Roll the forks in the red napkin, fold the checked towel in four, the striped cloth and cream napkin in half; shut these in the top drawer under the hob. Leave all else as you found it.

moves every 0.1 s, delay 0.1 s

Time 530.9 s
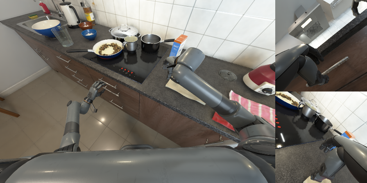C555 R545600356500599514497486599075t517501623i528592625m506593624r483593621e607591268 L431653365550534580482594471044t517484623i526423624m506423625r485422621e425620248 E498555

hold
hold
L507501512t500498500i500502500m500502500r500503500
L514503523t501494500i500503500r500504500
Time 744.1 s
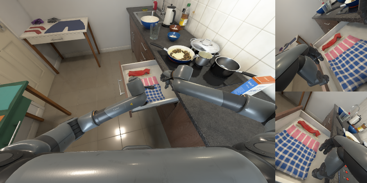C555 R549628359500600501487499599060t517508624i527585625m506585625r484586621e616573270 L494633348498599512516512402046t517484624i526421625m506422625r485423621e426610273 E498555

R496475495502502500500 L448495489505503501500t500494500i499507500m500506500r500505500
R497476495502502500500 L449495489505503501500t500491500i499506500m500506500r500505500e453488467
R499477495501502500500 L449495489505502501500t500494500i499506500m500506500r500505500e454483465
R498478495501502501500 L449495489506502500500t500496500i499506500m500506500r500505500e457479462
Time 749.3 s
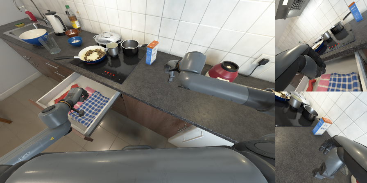C555 R546602350500600508497492600060t517508624i527585625m506585625r484586621e621561267 L417626325499591542502542409000t516460623i524449624m506450625r487449621e380574206 E498555

L478510462506500501500
L478512464506500501500
L479513465506500500500
L480512464506499500500
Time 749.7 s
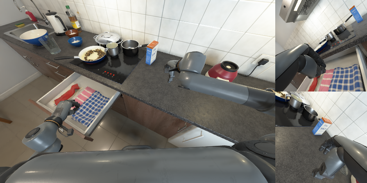C555 R546602350500600508497492600060t517508624i527585625m506585625r484586621e621561267 L407630309499586551502551414000t517460623i524448624m506450625r487449621e401580181 E498555

L481512465507499500500
L482513466507500500500t500498499
L482513467506500500500
L481514466506500500500
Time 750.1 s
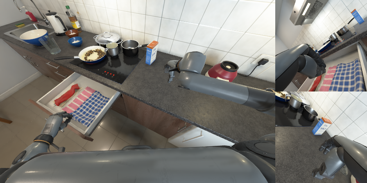C555 R546602350500600509497491600060t517508624i527585625m506585625r484586621e621561268 L399635294498581559502559420000t516460623i524448624m506450625r487449621e427586170 E498555

L481515465506500500500e530506500
L481515465506500500500e523506502
L483516467506500500500t501497499
L485518471506500500500
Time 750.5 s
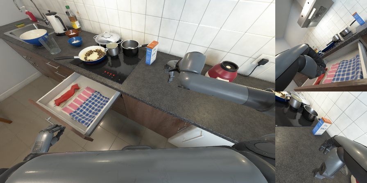C555 R546602350500600509497491600060t517508624i527585625m506585625r484586621e621562267 L391642279498575567502567425000t516460623i524448624m506450625r487449621e440588169 E498555

L488520479506500500500
L492521487506500500500
L497527494506500500500
L500533499506500500500
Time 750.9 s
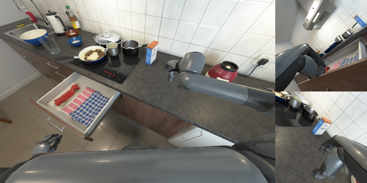C555 R546602350500600509497491600060t517508624i527585625m506585625r484586621e621562267 L386650270498568574502574432000t517460623i524448624m506450625r487449621e443593172 E498555

L501539502506500500500
L501542503505500500500
L502539504505500500500
L502533504505500500500t500498499
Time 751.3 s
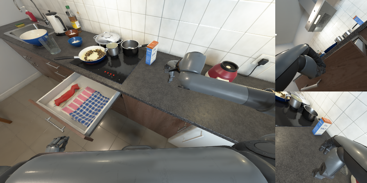C555 R546602350500600509497491600060t517508624i527585625m506585625r484586621e621561267 L387667271498560580502580440000t517460623i524448624m506450625r487449621e441603181 E498555

L502525505e488511514
L503518507e487505507
L504513508e490502504
L505509509500500500500t501497499e492501503
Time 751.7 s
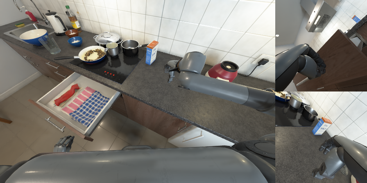C555 R546602350500600509497491600060t517508624i527585625m506585625r484586621e621561267 L388677274499557582502582443000t516460623i524449624m506450625r487449621e437608189 E498555

L504505505e495500501
L501502502e498499499
Lt501497500
hold
